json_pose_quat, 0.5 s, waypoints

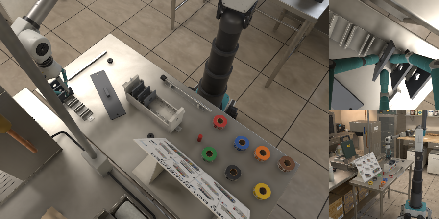R 554 -518 60, 0 0 -100, -20 -98 0, 21, tips 0 -17 199, 15 8 199, -15 9 199. Base. Camera 872 145 998, -43 -23 -88, -49 87 1
{"arm": {"position": [0.554, -0.518, 0.060], "rotation": [0.000, -0.995, 0.101, 0.000], "gripper": 0.021, "thumb": [0.000, -0.017, 0.199], "index": [0.015, 0.008, 0.199], "middle": [-0.015, 0.009, 0.199]}, "base": [0.000, 0.000, 0.000]}

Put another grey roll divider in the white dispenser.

{"arm": {"position": [0.554, -0.519, 0.058], "rotation": [0.000, -0.995, 0.101, -0.001], "gripper": 0.012, "thumb": [0.000, -0.012, 0.199], "index": [0.011, 0.006, 0.199], "middle": [-0.012, 0.007, 0.199]}}
